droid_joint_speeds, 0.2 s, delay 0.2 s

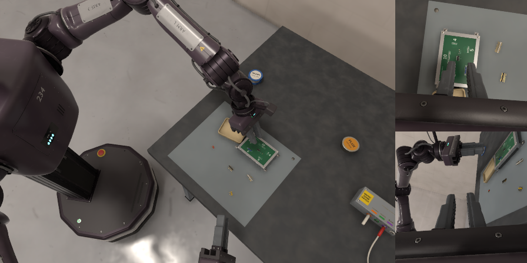R joints 79 51 -93 65 -5 75 137, 620 -175 154, 1 100 -6, 41 -6 -91, 16. L joints 113 23 -123 72 -44 17 116, 695 98 94, 39 -26 -88, -54 -84 1, 16. Torso joints 608. Camera 594 -269 859, -10 43 -90, 99 15 -3

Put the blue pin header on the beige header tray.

[0.00, -0.02, 0.00, -0.02, 0.00, 0.01, 0.00, 0.85, -0.05, -0.04, -0.02, -0.05, 0.02, -0.01, -0.04, 0.85, 0.000]
